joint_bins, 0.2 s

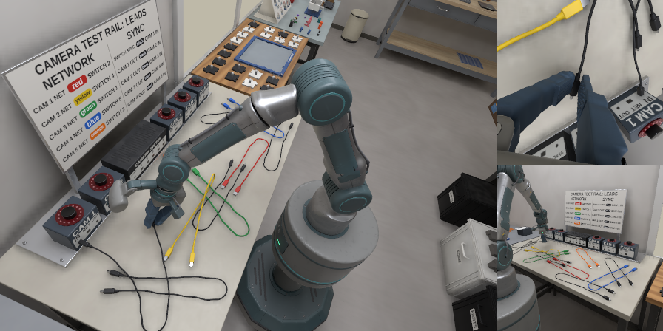R joints -5 27 107 15 27 58, 623 78 55, 31 14 -94, 85 40 34, 11. Torso joints 56. Base. Camera 483 512 842, -16 -65 -74, -98 5 17

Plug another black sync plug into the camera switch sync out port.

145 127 110 136 163 65 1 128 128 128 128
